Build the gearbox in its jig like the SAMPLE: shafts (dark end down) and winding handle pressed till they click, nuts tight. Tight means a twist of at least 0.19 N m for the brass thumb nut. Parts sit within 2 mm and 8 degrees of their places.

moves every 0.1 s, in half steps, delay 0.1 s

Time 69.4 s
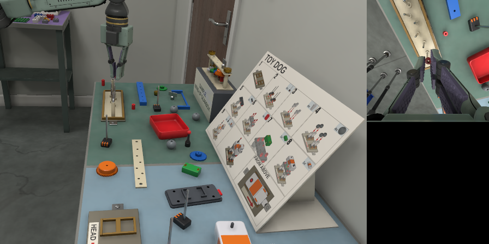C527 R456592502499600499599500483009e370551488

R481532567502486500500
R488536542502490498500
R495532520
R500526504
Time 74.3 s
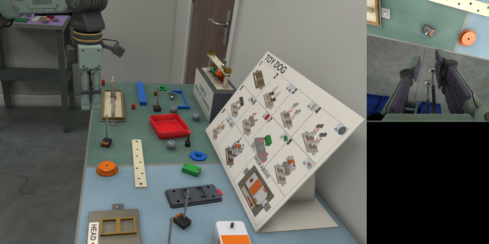C527 R449590434500600501530501405026e376548483

R485496395498540500500
R485494399498538500500
R484492411500532500500e543500470
R485492427500526500500e537500474
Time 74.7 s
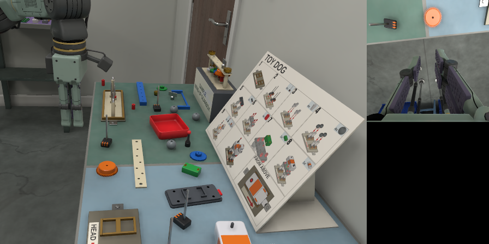C527 R446588413500600501502501400026e386547477

R490494446498520500500
R494496466498514500500
R495498480
R498500492500502502500
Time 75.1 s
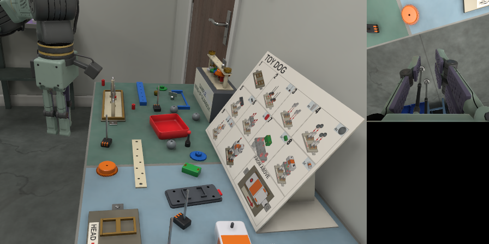C527 R444587404500600500491500400026e390547474

hold
hold
hold
B502500501
B509497503
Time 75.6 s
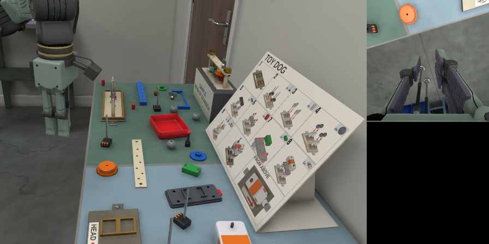C527 R444587404499600500491500400026e391547473

B518494507
R502502500500500500500 B527491511
B537488515
B545486517
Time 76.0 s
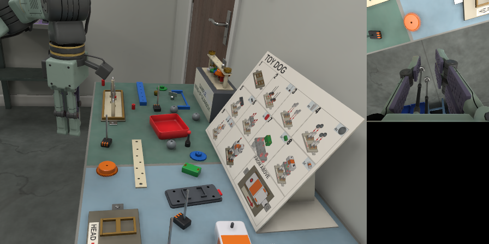C527 R453587407500600500493500400026e400547475

B550484520
B556482522
B561481524
B564480525
